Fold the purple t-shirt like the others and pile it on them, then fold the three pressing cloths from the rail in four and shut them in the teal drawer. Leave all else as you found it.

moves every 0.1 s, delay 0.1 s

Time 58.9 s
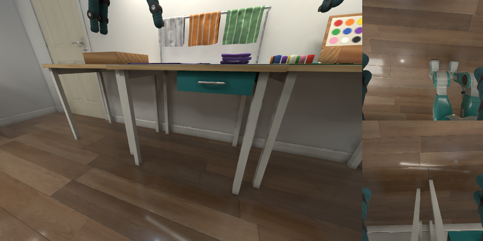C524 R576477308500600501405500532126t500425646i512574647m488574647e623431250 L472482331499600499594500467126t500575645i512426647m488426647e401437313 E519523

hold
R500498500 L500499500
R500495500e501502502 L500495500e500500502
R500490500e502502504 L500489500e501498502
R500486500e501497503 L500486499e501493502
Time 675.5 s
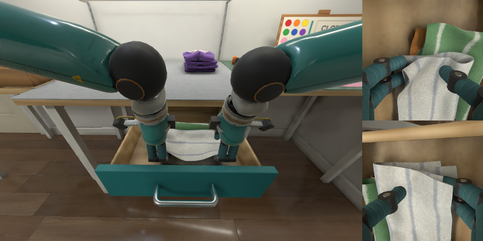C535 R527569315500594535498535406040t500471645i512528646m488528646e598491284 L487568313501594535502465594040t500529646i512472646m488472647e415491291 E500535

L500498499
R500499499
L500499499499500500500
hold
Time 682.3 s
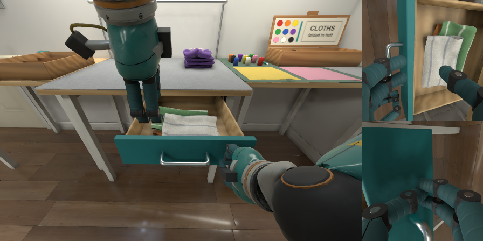C535 R530571302501568573499573432000t500497643i512503645m488502645e597505277 L487532307500593537502463593040t500529646i512472646m488472647e413470295 E500535

Ri500503501m500501500
hold
R500501503t500499500
R500501507501500500500
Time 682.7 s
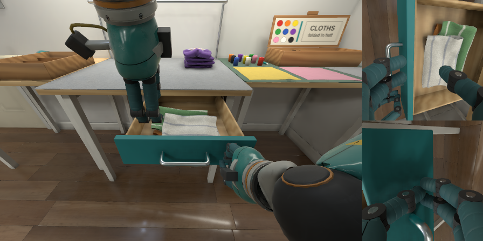C535 R530571302501568573499573432000t500495644i512506646m488503646e597505277 L487532307500593537502463593040t500529646i512472646m488472647e413470295 E500535

R500500511502501500500
R500500513503500500500
R500501513503500500500i500499500
R500501514503500500500t500507497i500492497m500492497
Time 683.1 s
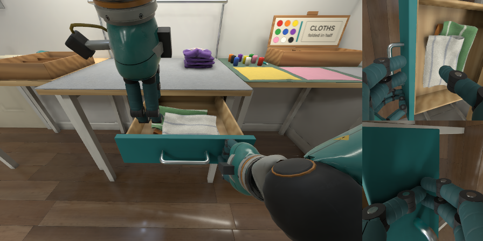C535 R530571307502565576499576435000t500496643i512506646m488503646e597504278 L487532307500593537502463593040t500529646i512472646m488472647e413470295 E500535

R500501515503500500500t500517490i500484492m500485492
R500501516503500500500t500521486i500481489m500481489
R500501516503500500500t500517489i500484491m500484491
R500501518503500500500t500512493i500489495m500487494
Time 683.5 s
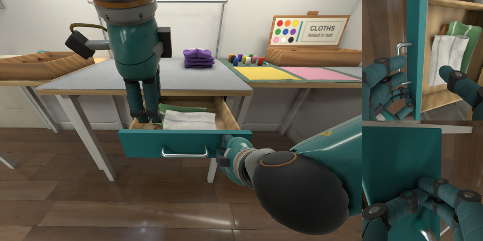C535 R530572313502562578499578438000t500500641i512502644m488501645e596504278 L487532307500593537502463593040t500529646i512472646m488472647e413470295 E500535

R500501518503500500500t500508496i500492497m500490496
R500501519504500500500t500505498i500495498m500493497e496496505
R500501519504500500500t500501500i500498499m500496499
R500501520504500500500t500499501i500501500m500498500
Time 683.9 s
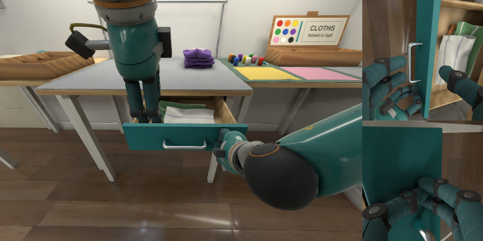C535 R530572321502558581499581442000t500498642i512503645m488501645e595503280 L487532307500593537502463593040t500529646i512472646m488472647e413470295 E500535

R500502521505500500500
R500502522506500500500
R500502522505500500500
R500502522505500500500
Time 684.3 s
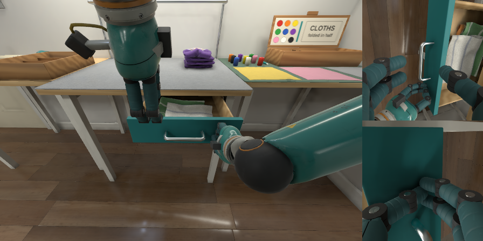C535 R530572330502552586499586448000t500497643i512505646m488502646e593503281 L487532307500593537502463593040t500529646i512472646m488472647e413470295 E500535

R500502523506500500500
R500502523506500500500
R500502523506500500500t500501500i500498499m500497498
R500502523506500500500t500502500i500497499m500496498
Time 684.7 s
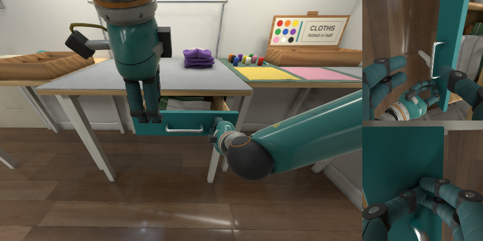C535 R530573340502544590499590456000t500497643i512505646m488502646e591505281 L487532307500593537502463593040t500529646i512472646m488472647e413470295 E500535

R500502522505500500500t500503499
R500502522505500500500t500503499i500496498m500495498
R500502523506500500500t500504498i500495498m500494497
R500502522506500500500t500505498e489502503
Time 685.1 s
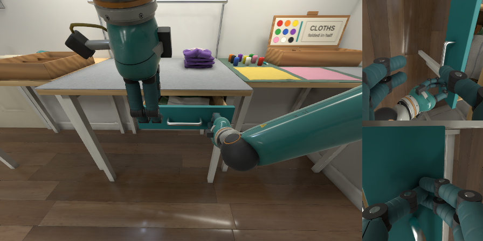C535 R530574349502536593499593464000t500498643i512504645m488502646e587506282 L487532307500593537502463593040t500529646i512472646m488472647e413470295 E500535

R500502521505500500500t500506497i500494497m500493497
R500501521505500500500m500493497
R500501519505500500500t500507497i500493497
R500501518505500500500t500508496m500491496
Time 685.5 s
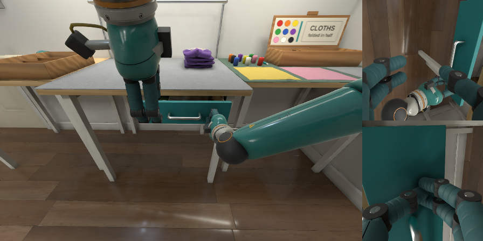C535 R530574358502529596499596471000t500498643i512503645m488502646e582508282 L487532307500593537502463593040t500529646i512472646m488472647e413470295 E500535

R500502518504500500500i500492497
R500502518504500500500t500509495i500492496m500490495
R500501517504500500500t500510495i500491495m500490495
R500501516504500500500t500511494i500491495m500490495
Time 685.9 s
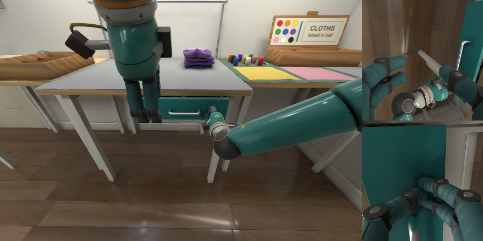C535 R531574365502522597499597478000t500499643i512503645m488501645e578510282 L487532307500593537502463593040t500529646i512472646m488472647e413470295 E500535

R500501515503500500500t500509496i500492496m500491496
R500501515502500500500t500502499i500498499m500497499
R500500514t500496502i500502501m500501501
R500500514501500500500t500496501i500502501m500502501
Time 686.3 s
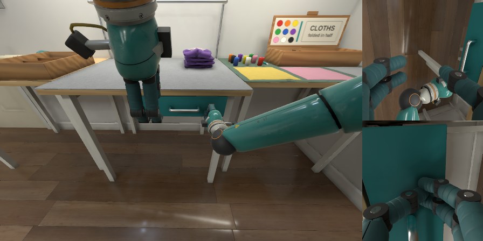C535 R531575371501519598500598481000t500498643i512504646m488502646e573511283 L487532307500593537502463593040t500529646i512472646m488472647e413470295 E500535

R500501514
R500501513501500500500t500502498i500498498m500498498
R500501510t500513493i500490494m500490494
Rt500518489i500485491m500485491
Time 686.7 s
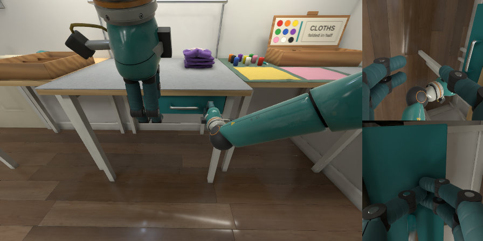C535 R531575376501517598500598483000t500497642i512503645m488501645e569512283 L487532307500593537502463593040t500529646i512472646m488472647e413470295 E500535

Ri500485492m500485492
Rt500517490m500484492
Rt500517490i500485492m500484491
R500500501t500518489i500485492m500483491
R500500503i500484492
R499500505t500512492i500488494m500487493
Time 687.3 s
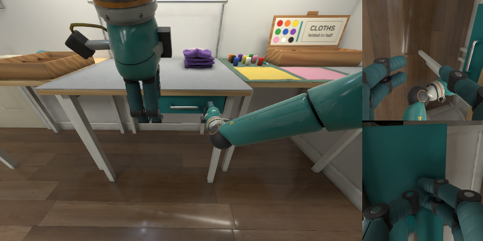C535 R531575377501517598500598483000t500501641i512502644m488500644e569512283 L487532307500593537502463593040t500529646i512472646m488472647e413470295 E500535

R499500506t500507496i500493497m500492497
R500500506t500501499i500498499m500497499
R500500505t500495502i500503502m500503502
Rt500495501i500503501
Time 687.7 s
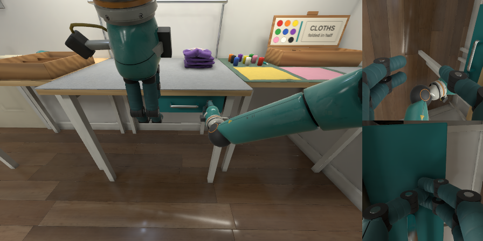C535 R531575379501517598500598483000t500498642i512503645m488501645e567512283 L487532307500593537502463593040t500529646i512472646m488472647e413470295 E500535

Rt500496501i500503501
Rm500503501
hold
Rt500498501
R500500502
R500501504t500497501
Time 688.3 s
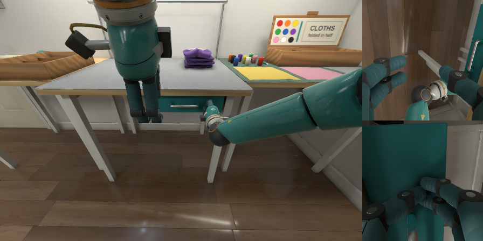C535 R530575379501517598499598483000t500495643i512505646m488501645e567512283 L487532307500593537502463593040t500529646i512472646m488472647e413470295 E500535

Ri500500501
R501500504t500507496i500493497m500496498
Rt500517491i500485493m500488494
Rt500522487i500482490m500484491
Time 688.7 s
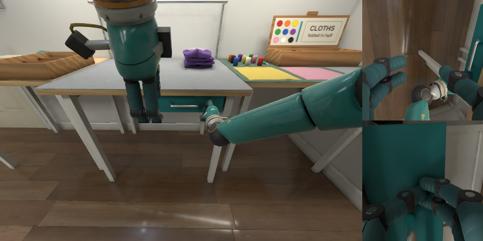C535 R530575380501518598499598482000t500497641i512504645m488500644e566513283 L487532307500593537502463593040t500529646i512472646m488472647e413470295 E500535

hold
R500498504
R500498506m500484491
hold
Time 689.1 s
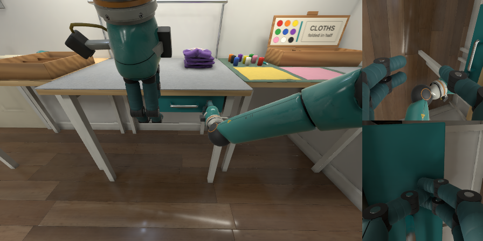C535 R530576380501518598499598482000t500500641i512502644m488499644e566513283 L487532307500593537502463593040t500529646i512472646m488472647e413470295 E500535

hold
Rt500515491i500486493m500487493
Rt500510494i500491496m500491496
Rt500504498i500496499m500496499
R502498500t500500499i500499500m500499500
R504498489t500486502i500513502m500514503
R507499478499501500500t500475503i500526502m500523502e523494501
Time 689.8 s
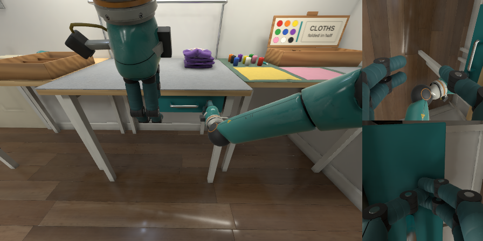C535 R531575379501517598500598483000t500498641i512503645m488501645e569512283 L487532307500593537502463593040t500529646i512472646m488472647e413470295 E500535

R508500470t500470503i500524502m500528502e527493500
R510498468498500500500t500475502i500523501m500526501
R513498466496500500500i500512500
R517493466494500500500t500494501m500508500
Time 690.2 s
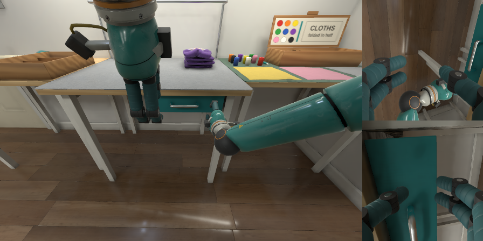C535 R535574366502521598499598479044t500468645i512530647m488529647e581509282 L487532307500593537502463593040t500529646i512472646m488472647e413470295 E500535

R521489465492500500500
R525485464490500500500
R527482464489500500500t500501500e542469494
R526479466489500500500e538466494
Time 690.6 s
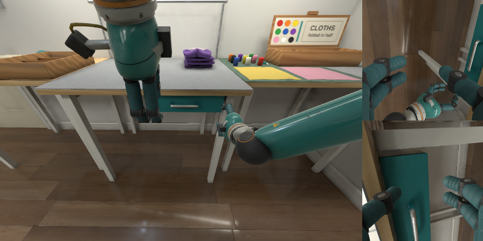C535 R544570350502533594499594467052t500464645i512534647m488534647e599499279 L487532307501593537502463593040t500529646i512472646m488472647e413470295 E500535

R524477468488500500500t500501500i500499500m500499500
R522477470487500500500t500501500
R520476474487500500500
R517476477487500500500
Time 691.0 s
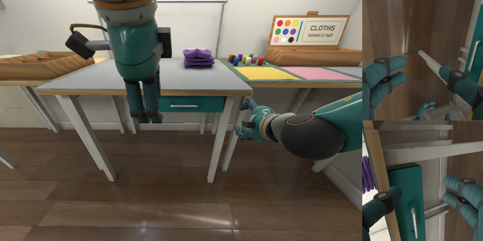C535 R554560337502550587499587450051t500465645i512533647m488534647e614484275 L487532307501593537502463593040t500529646i512472646m488472647e413470295 E500535

R515476480488500500500
R514477483490500500500
R513478484491500500500
R509483488493500500500
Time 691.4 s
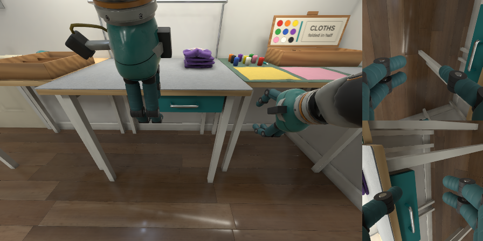C535 R561550328502563577499577437050t500466645i512533647m488533647e622470270 L487532307500593537502463593040t500529646i512472646m488472647e413470295 E500535

hold
hold
hold
hold
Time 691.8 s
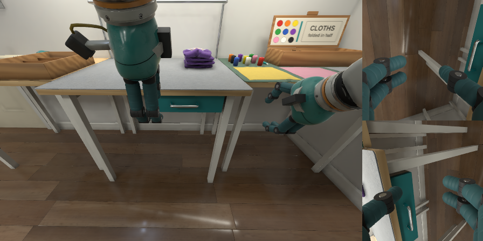C535 R562547326501567574499574433050t500466645i512533647m488533647e623468269 L487532307500593537502463593040t500529646i512472646m488472647e413470295 E500535

hold
hold
hold
hold
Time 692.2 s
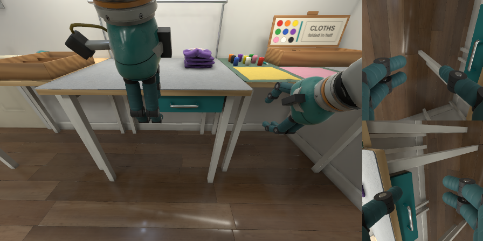C535 R562547326501567575499575433050t500466645i512533647m488533647e623468269 L487532307500593537502463593040t500529646i512472646m488472647e413470295 E500535

hold
hold
hold
hold
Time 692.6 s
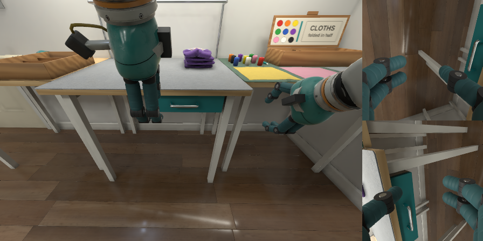C535 R562547326501567575499575433050t500466645i512533647m488533647e623468269 L487532307500593537502463593040t500529646i512472646m488472647e413470295 E500535

done
